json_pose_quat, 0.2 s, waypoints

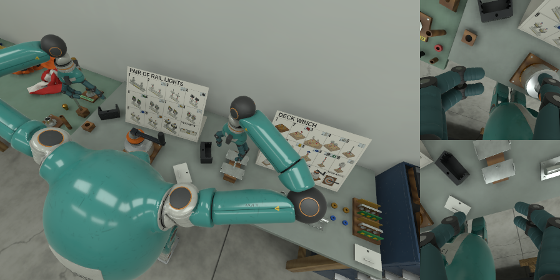R 311 -290 283, 1 1 -100, -24 -97 -1, 70, tips 0 -44 146, 12 43 147, -12 43 147. L 312 376 263, 1 -1 -100, 42 -91 1, 77, tips 0 79 144, 12 -15 131, -12 -15 130. Base. Camera -119 -320 954, 54 14 -83, 37 -93 9
{"right": {"position": [0.311, -0.290, 0.283], "rotation": [0.005, -0.993, 0.121, -0.005], "gripper": 0.070, "thumb": [0.000, -0.044, 0.146], "index": [0.012, 0.043, 0.147], "middle": [-0.012, 0.043, 0.147]}, "left": {"position": [0.312, 0.376, 0.263], "rotation": [0.003, 0.976, 0.217, 0.002], "gripper": 0.077, "thumb": [0.000, 0.079, 0.144], "index": [0.012, -0.015, 0.131], "middle": [-0.012, -0.015, 0.130]}, "base": [0.000, 0.000, 0.000]}

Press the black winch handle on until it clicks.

{"right": {"position": [0.312, -0.342, 0.280], "rotation": [-0.002, -0.979, 0.202, -0.005]}, "left": {"position": [0.312, 0.377, 0.263], "rotation": [0.002, 0.976, 0.217, 0.002]}}
